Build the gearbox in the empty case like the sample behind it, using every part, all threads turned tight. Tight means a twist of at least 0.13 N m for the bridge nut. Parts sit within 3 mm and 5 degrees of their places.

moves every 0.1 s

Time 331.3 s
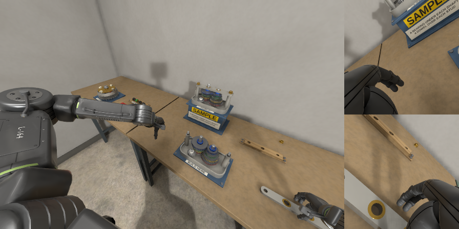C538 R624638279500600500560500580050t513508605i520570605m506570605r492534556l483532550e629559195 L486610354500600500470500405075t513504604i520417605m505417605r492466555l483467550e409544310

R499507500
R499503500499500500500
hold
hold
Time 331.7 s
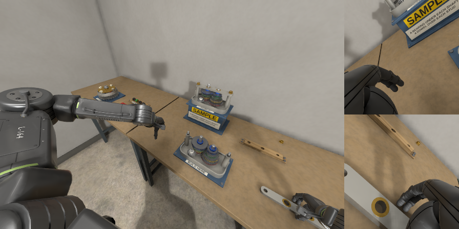C538 R624640279500600500560500580050t513508605i520570605m506570605r492534556l483532550e629559197 L486610354500600500470500405075t513504604i520417605m505417605r492466555l483467550e409544310

hold
Rt500503500i500497500m500497500
Rt500505500i500495500m500495500
Rm500495500
Rt500505500i500495500m500495500
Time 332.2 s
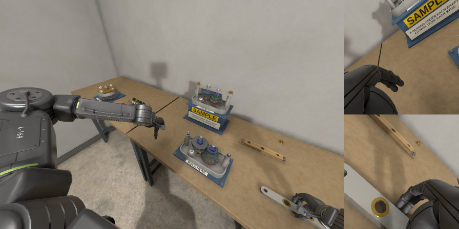C538 R624640279500600500560501580041t513512605i520566605m505566606r492534556l483532550e629559197 L486610354500600500470500405075t513504604i520417605m505417605r492466555l483467550e409544310

Rt500504500i500495500m500495500
Rt500504500i500494500m500494500
Rt500504500i500494500m500494500
Rt500504500i500494500m500494500
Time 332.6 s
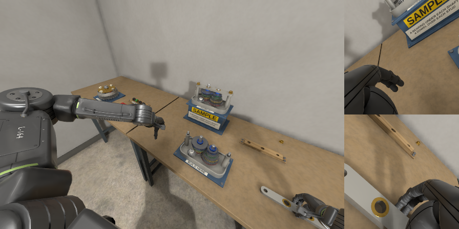C538 R624640279500600500560500580031t513515605i520559606m506559606r492534556l483532550e629559197 L486610354500600500470500405075t513504604i520417605m505417605r492466555l483467550e409544310

Ri499498499m500498499
Rt501512498i499495499m500495498r500500498l500501499
Rt501520495i499492498m499492497l500500498
Rt502522494i499490498m499490497r500500497
Rt502522494i499488497m499488496l500500498
R500498499r499500498l501500498
R499495499r499500498
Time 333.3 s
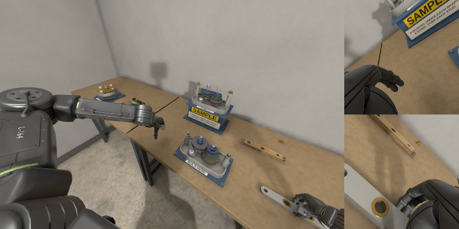C538 R624640279500600499560501580029t513517605i520559605m505559605r492534552l482533547e629559196 L486610354500600500470500405075t513504604i520417605m505417605r492466555l483467550e409544310

R499489500r500500498l500500498
R496481503
R488472512r500500498l500500498
R478465524
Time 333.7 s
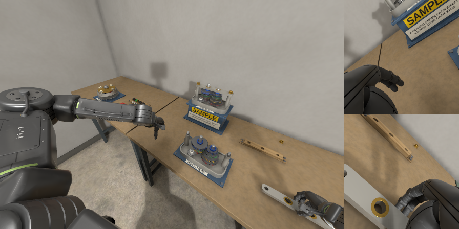C538 R623634281500600500561500580029t513517605i520558605m505558605r492534550l482533545e629558196 L486610354500600500470500405075t513504604i520417605m505417605r492466555l483467550e409544310

R468458535m500489496r500500498l500501499
R462453543
R458451546
R456450546r500501499l500501499
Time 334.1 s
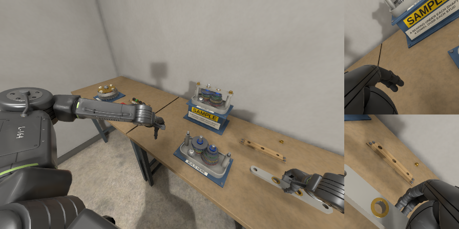C538 R611619295500600499561501580029t513517605i520558605m505558605r492534549l482534544e630554211 L486610354500600500470500405075t513504604i520417605m505417605r492466555l483467550e409544310

R454452546e491474564
R451456545e483462567
R446462544e472449570
R441468542r499501499l500501500e461443568
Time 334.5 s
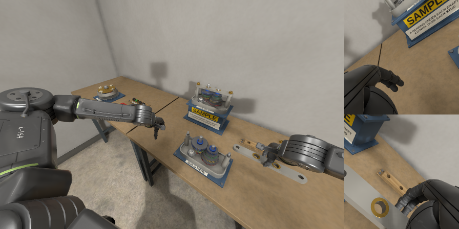C538 R593603312500600499561501580029t513517605i520558605m505558605r492535548l482534543e625542234 L486611354500600500470500405075t513504604i520417605m505417605r492466555l483467550e409544310

R437476540e451447566
R433483537501501500500e445459562
R430492533e439469558
R430499529e441484552
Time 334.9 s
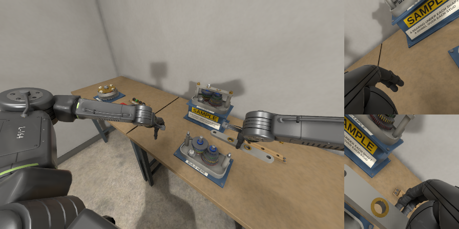C538 R570597326500600499561500579029t513517605i521558605m505558605r491536547l481535543e606525257 L486611354500600500470500405075t513504604i520417605m505417605r492466555l483467550e409544310

R436503524e443490543
R445504519e449494534
R460503513e461497523
R473502508e474501516
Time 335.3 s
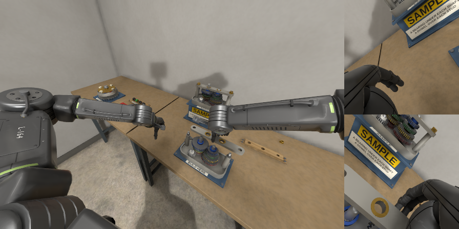C538 R550598334500600499561500579029t513517605i521558605m505558605r491536547l481535543e588522270 L486611353500600500470500405075t513504604i520417605m505417605r492466555l483467550e409544310

R485501504
R492500502
R497499500
hold
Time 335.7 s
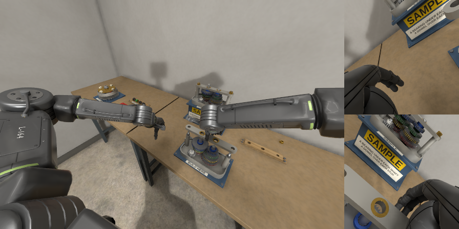C538 R545599336500600500561500579029t513517605i521558605m505558605r491536547l481535543e584522272 L486611353500600500470500405075t513504604i520417605m505417605r492466555l483467550e409544310

hold
hold
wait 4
R502498497
hold
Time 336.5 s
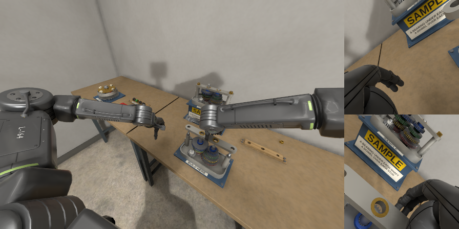C538 R545599335500600500561500579029t513517605i521558605m505558605r491536547l481535543e584522272 L486611354500600500470500405075t513504604i520417605m505417605r492466555l483467550e409544310

hold
hold
hold
R500503499
R500506500
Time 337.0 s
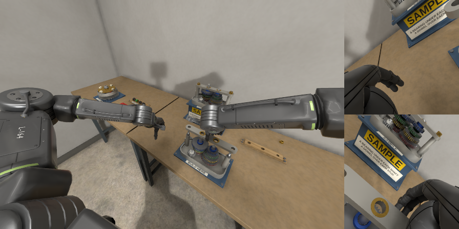C538 R545599335500600500561500579029t513517605i521558605m505558605r491536547l481535543e584523272 L486611354500600500470500405075t513504604i520417605m505417605r492466555l483467550e409544310

R501508499500500499500
R501507499
R501507498
R500506498
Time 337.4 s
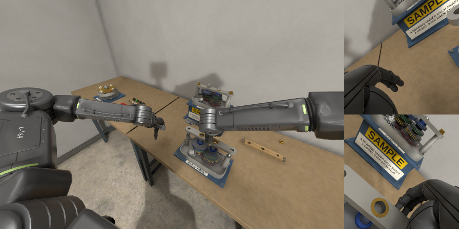C538 R545603335501600500561500579029t513517605i521558605m505558605r491536547l481535543e584524273 L486611354500600500470500405075t513504604i520417605m505417605r492466555l483467550e409544310

R500507498
R500507499
R501508499
R501508499
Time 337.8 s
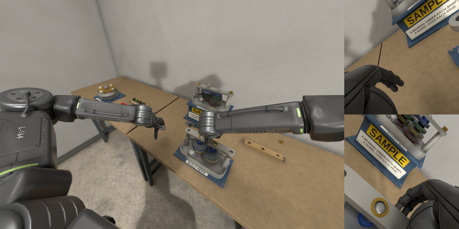C538 R545606336501600500561500579029t513517605i521558605m505558605r491536547l481535543e583526274 L486611354500600500470500405075t513504604i520417605m505417605r492466555l483467550e409544310

R501507498
R501504498
R500502498
hold
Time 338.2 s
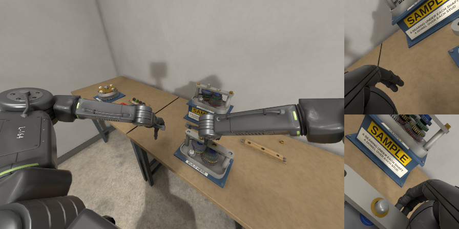C538 R545608335501600500561500579029t513517605i521558605m505558605r491536547l481535543e583528275 L486611353500600500470500405075t513504604i520417605m505417605r492466555l483467550e409544310

hold
hold
R502499499
R503500500
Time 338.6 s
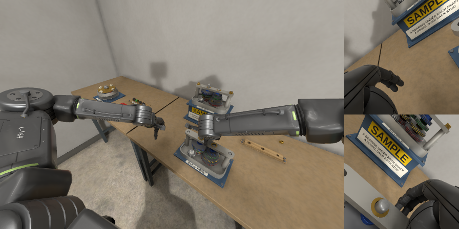C538 R545608335501600500561500579029t513517605i521558605m505558605r491536547l481535543e583528275 L486611354500600500470500405075t513504604i520417605m505417605r492466555l483467550e409544310

R504500501
R503500501
R502500501
R501501501m500491497
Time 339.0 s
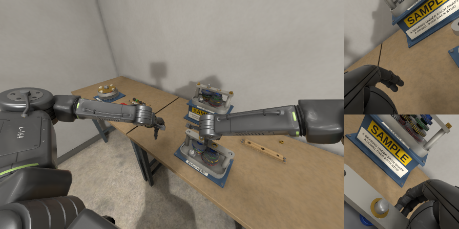C538 R546609336501600500561500579029t513516605i520557605m505557605r491536547l481535543e584528275 L486611354500600500470500405075t513504604i520417605m505417605r492466555l483467550e409544310

R500501499
R499500498
R498499496
R498499494
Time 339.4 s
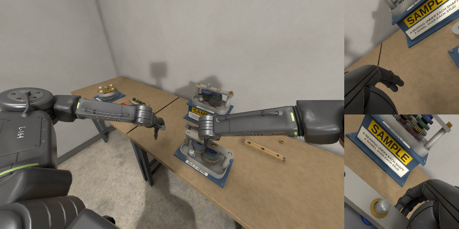C538 R545609336501600500561500579029t513516605i520557605m506558605r491536547l481535543e583529275 L486611354500600500470500405075t513504604i520417605m505417605r492466555l483467550e409544310

R499500494t502524493
R499500494
R499500496
R499500498t502521494m499488496
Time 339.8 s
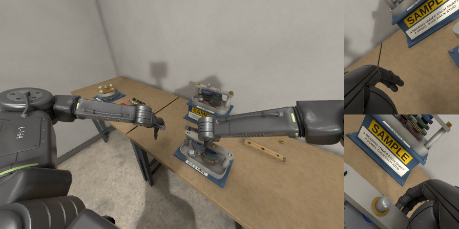C538 R545610335501600500561499579028t513518604i521559606m506559606r491536547l481535543e583528275 L486611353500600500470500405075t513504604i520417605m505417605r492466555l483467550e409544309

R499501499
R500500501
R502500501
R503499502
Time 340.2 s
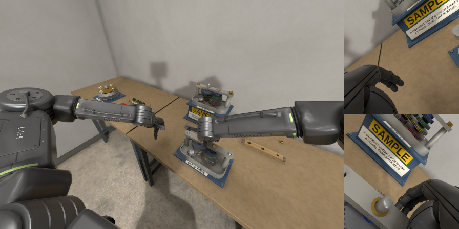C538 R545610335501600500561500579028t513518604i521559606m506559606r491536547l481535543e583529276 L486611353500600500470500405075t513504604i520417605m505417605r492466555l483467550e409544310

R504500501
R504500501
R503500500
R501500499
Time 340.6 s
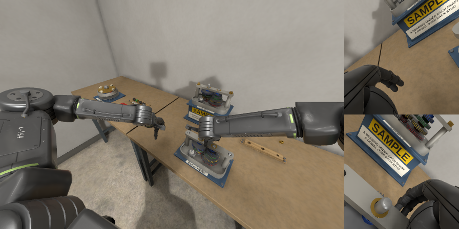C538 R546610336501600500561500579029t513516604i520557605m506557606r491536547l481535543e584530276 L486611354500600500470500405075t513504604i520417605m505417605r492466555l483467550e409544310

R500501499
R498501498
R498501497
R498500496
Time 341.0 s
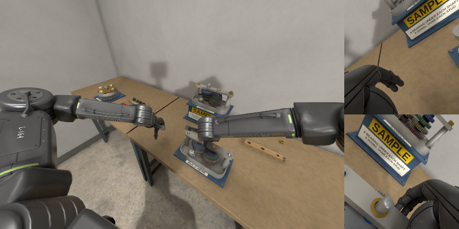C538 R545611336501600500561500579028t513516604i521557605m506558606r491536547l481535543e583530276 L486611354500600500470500405075t513504604i520417605m505417605r492466555l483467550e409544310

hold
R500500498t503524494i498490497m499490496
hold
R501500498
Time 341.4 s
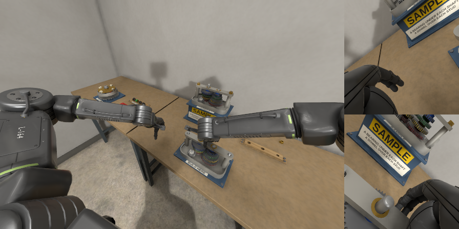C538 R545611335501600500561500579028t512517604i520558605m506558606r491536547l481535543e583530276 L486611354500600500470500405075t513504604i520417605m505417605r492466555l483467550e409544310

hold
R501500499
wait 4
Rt502515497i499493499m500493498
Rt500504500i500498500m500498500
R501499498t500499500i500501500m500501500
R501497498t500499500i500501500m500501500
R500491498t500498500i500502500m500502500
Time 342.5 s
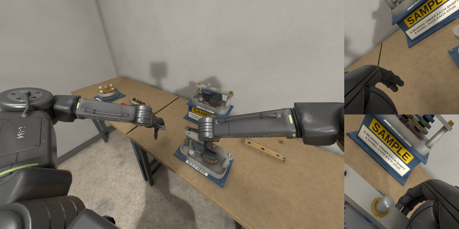C538 R545611335501600500561500579032t513515605i520560606m506560606r491536547l481535543e584530276 L486611354500600500470500405075t513504604i520417605m505417605r492466555l483467550e409544310

R502483499t500498500i500502500m500502500
R510478499t500494499i500507499m500507499r500500501l500500501
R523477499t500495500i500508500m500508500r500499504l501498504
R544484501i500506500m500506500r500499503l500499503e529492480
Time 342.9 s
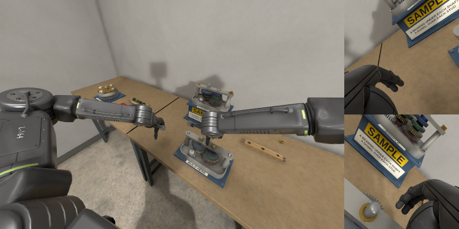C538 R549604336501600500561500579043t512510604i520566605m506566606r491535549l482535544e587526273 L486611354500600500470500405075t513504604i520417605m505417605r492466555l483467550e409544310

R564493502t500499500r500499505l501498504e538498475
R576509502r500499504l500500502e542508474
R577521502r500499504e545525475
R569530501500500500500r500500502l500500501e539533480
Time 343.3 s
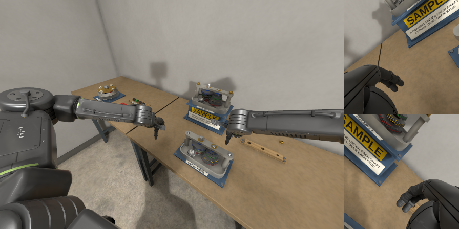C538 R573606337500600500561500579046t512510604i520569606m506569606r491534554l482534548e601529264 L486611354500600500470500405075t513504604i520417605m505417605r492466555l483467550e409544310

R558532501l500500501e533538483
R542527500e522530488
R528520499r500500501l500500501e513522493
R516512499
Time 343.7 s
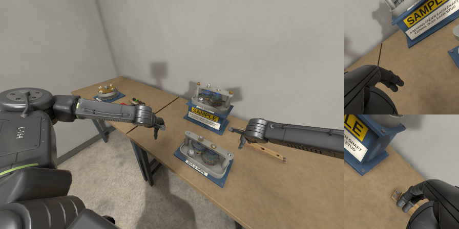C538 R590616338500600499561500579046t512510604i520569606m506569606r491534555l481534549e610540259 L486611354500600500470500405075t513504604i520417605m505417605r492466555l483467550e409544310

R508506499
R504502499l501500501
hold
hold
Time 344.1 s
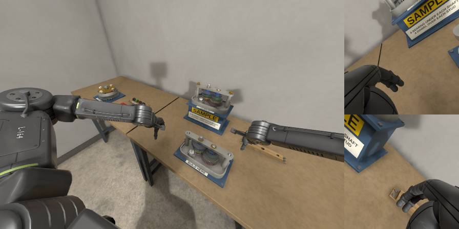C538 R592618338500600500561500579046t512510604i520569606m506569606r491534556l482533550e611541258 L486611354500600500470500405075t513504604i520417605m505417605r492466555l483467550e409544310

R500500499l500499500
hold
hold
hold
R499499499
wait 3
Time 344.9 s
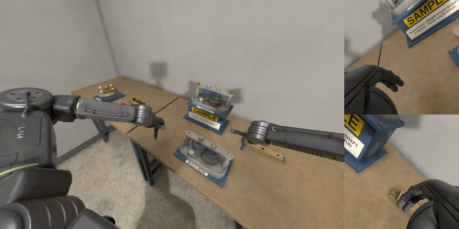C538 R592618338500600500561500579046t512510604i520569606m506569606r491534556l482533550e611541259 L486611354500600500470500405075t513504604i520417605m505417605r492466555l483467550e409544310

hold
Rt500498500i499503500m499496498
Rt500492501i497510501m498482489
Rt500485500i495516499m499471474
Rt500483499i494516498m500474467
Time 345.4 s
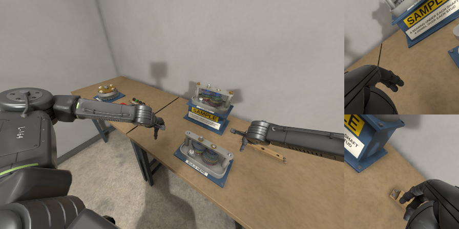C538 R592618338500600500561500579051t512499605i516581606m504544587r491534556l482533550e611541259 L486611354500600500470500405075t513504604i520417605m505417605r492466555l483467550e409544310

Rt500488498m501486469
Rm501496482
hold
Rt500499500m500500497
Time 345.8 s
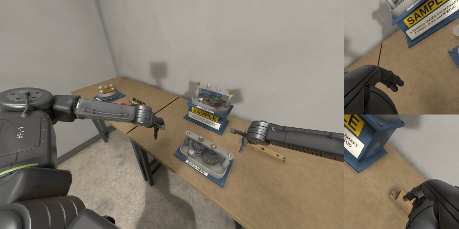C538 R592618338500600500561500579060t512490603i513589604m505536563r491534556l482533550e611541259 L486611354500600500470500405075t513504604i520417605m505417605r492466555l483467550e409544310

Rm500500499 B501500500
B507495500
B518488500
B529480499
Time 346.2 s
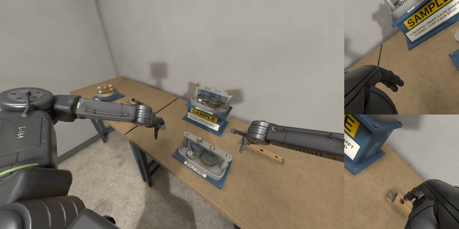C538 R593617339501600500561499579060t512490603i513589604m505536563r491534556l482533550e612541259 L487611354501600500470500405075t513504604i520417605m505417605r492466555l483467550e410544311

B538474499
B543471499
B544471499
B539474499
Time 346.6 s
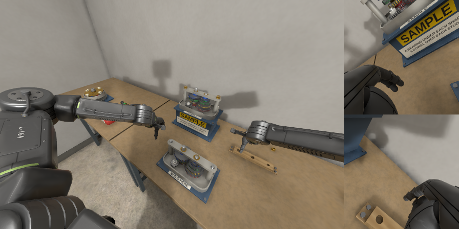C538 R592618338500600499561500579060t512490603i513589604m505536563r491534556l482533550e608541257 L486611354500600500470500405075t513504604i520417605m505417605r492466555l483467550e406544308

B531480499
B519487499
B507495500
hold
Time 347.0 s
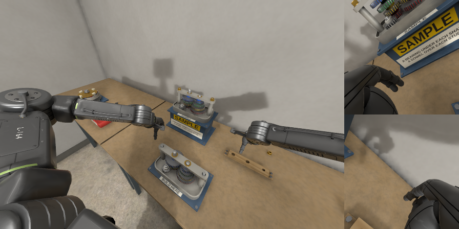C538 R591618337500600500561500579060t512490603i513589604m505536563r491534556l482533550e610541257 L485611353500600500470500405075t513504604i520417605m505417605r492466555l483467550e407544309

hold
hold
hold
hold
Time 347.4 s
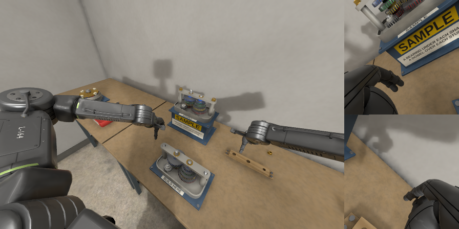C538 R592618338501600500561500579060t512490603i513589604m505536563r491534556l482533550e611541259 L486611354500600500470500405075t513504604i520417605m505417605r492466555l483467550e409544310

hold
hold
hold
hold
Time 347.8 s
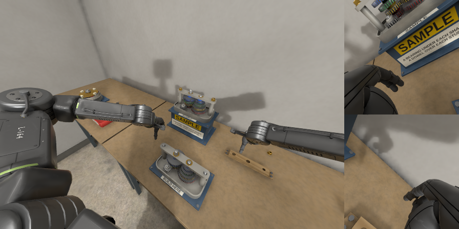C538 R592617338501600500561500579060t512490603i513589604m505536563r491534556l482533550e611541259 L486611354500600500470500405075t513504604i520417605m505417605r492466555l483467550e409544310

hold
R502500499
R509498499t500505501i499494501
R520496499t500511501i499489501
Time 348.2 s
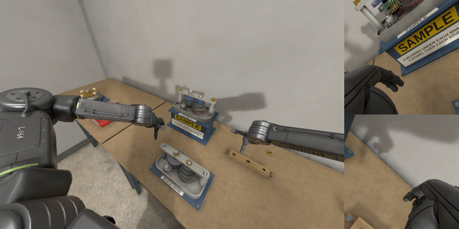C538 R594617338500600500561500579055t513493604i512585605m505536563r491534556l482533550e612541258 L486611354500600500470500405075t513504604i520417605m505417605r492466555l483467550e409544310

R539496500t500512501i500489501
R557499502t500512500i500488500e516514482
R572507502t500511500i500488500
R578515502t500512500i500488500
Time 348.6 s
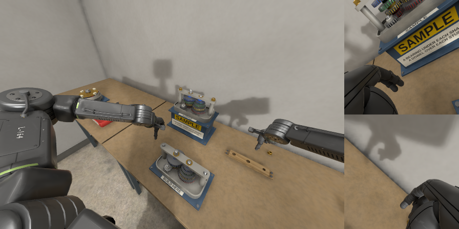C538 R614618339500600499561501579032t513508605i512569605m505536563r491534556l482533550e617545252 L486611354500600500470500405075t513504604i520417605m505417605r492466555l483467550e409544310

R574521501t500512500i500490500
R563524501501500500500i500495500
R546521501t500501500i500496500e498517503
R532516501t500502500i500498500
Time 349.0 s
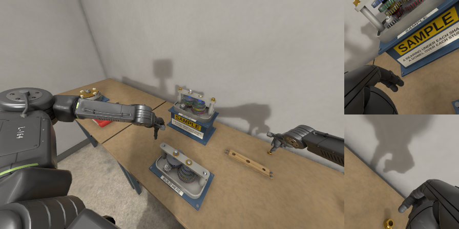C538 R636626340499600500561501579020t512516605i513562605m505536562r491534556l482533550e618553251 L486611354500600500470500405075t513504604i520417605m505417605r492466555l483467550e408544310

R518510500t501503499i501494499r500500499
R509506500t500502500i500499500
R504502499
hold
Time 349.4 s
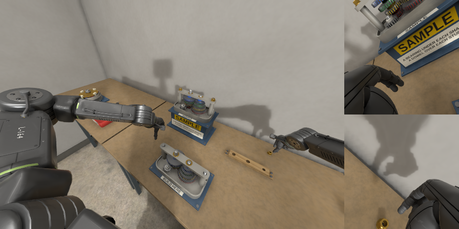C538 R639629340500600500561500579018t513518605i513560605m505536562r491534555l482533550e618555252 L486611354500600500470500405075t513504604i520417605m505417605r492466555l483467550e409544310

hold
hold
R500496500500501500500
R501495502500503500500
R502505503500506500500
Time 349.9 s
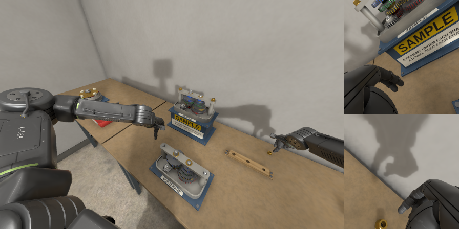C538 R640628341500600500562500578018t513518605i513560605m505536562r491534555l482533550e618555252 L486611354500600500470500405075t513504604i520417605m505417605r492466555l483467550e409544310

R503517503500508500500
R502524502500507500500
R501524501500505500500
R500520500501503499500
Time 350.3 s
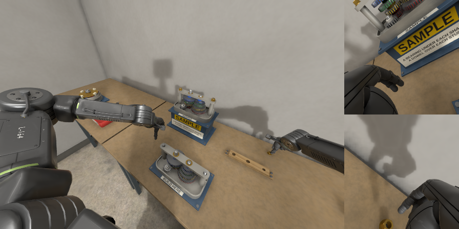C538 R641635342499600500568501573018t513518605i513560605m505536562r491534555l482533550e615560256 L486611354500600500470500405075t513504604i520417605m505417605r492466555l483467550e409544310

R500515499501502499500
R500510499
R499506499
R499503499500500500500
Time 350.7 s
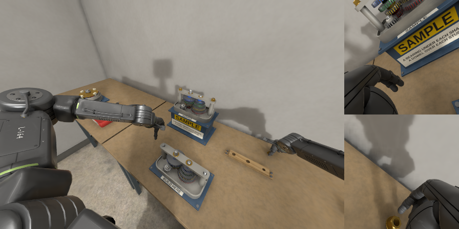C538 R641640342500600500570500572018t513518605i513560605m505536562r491534555l482533550e613563257 L486611354500600500470500405075t513504604i520417605m505417605r492466555l483467550e409544310

hold
hold
R500499498
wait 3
Rt500505500i500495500
hold
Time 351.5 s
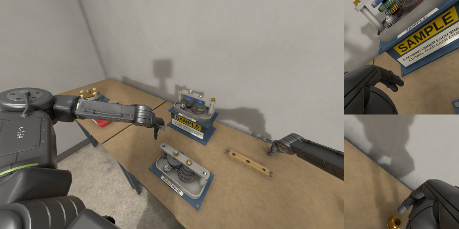C538 R641640342500600500570500572017t513519605i513560605m505536562r491534555l482533550e613563257 L486611354500600500470500405075t513504604i520417605m505417605r492466555l483467550e409544310

Rt500505500i500494500
Rt500505500i500494500
Rt500504500i500494500
Rt500505500i501494500
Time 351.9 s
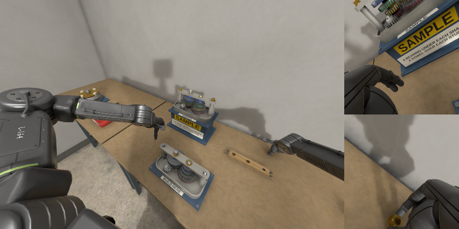C538 R641640342500600500570500572007t513525605i513553606m505536562r491534555l482533550e613563257 L486611354500600500470500405075t513504604i520417605m505417605r492466555l483467550e409544310

Rt500502499i500497499
Rt500507498i501493498m500500499r500500499l501500499
Rt501510497i501491497m500500497r500500497l501500498
hold
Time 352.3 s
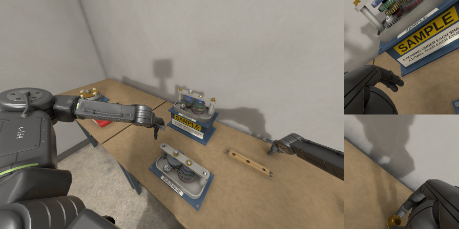C538 R641640342500600500570500572006t512525604i513551606m505537561r491534554l482533549e613563257 L486611354500600500470500405075t513504604i520417605m505417605r492466555l483467550e409544310

Rt501510497i501491497m500500497l501500498
R499497498m500500497r500500498l501500498
R499492498r500500498
R499486498
